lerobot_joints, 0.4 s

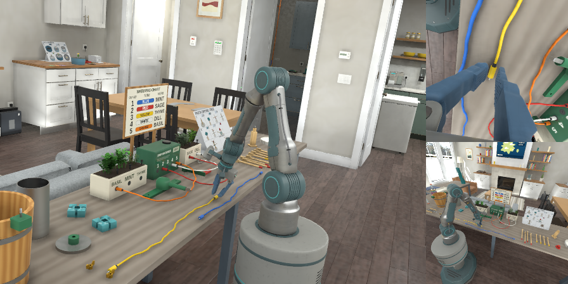R joints 30 16 139 28 11 32, 395 -184 38, 27 -5 -96, 96 4 26, 19. Torso joints 57. Base. Camera -337 1434 743, 42 -87 -25, -88 -45 11
{"j1.pos": 29.8, "j2.pos": 16.3, "j3.pos": 139.1, "j4.pos": 27.7, "j5.pos": 10.9, "j6.pos": 31.7, "grip.pos": 21, "t1.pos": 57.0, "forward.pos": 0.0, "left.pos": 0.0, "turn_left.pos": 0.0}

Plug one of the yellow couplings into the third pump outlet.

{"j1.pos": 29.3, "j2.pos": 19.9, "j3.pos": 139.0, "j4.pos": 36.8, "j5.pos": 7.4, "j6.pos": 24.7, "grip.pos": 19, "t1.pos": 57.0, "forward.pos": 0.1, "left.pos": 0.2, "turn_left.pos": 0.0}
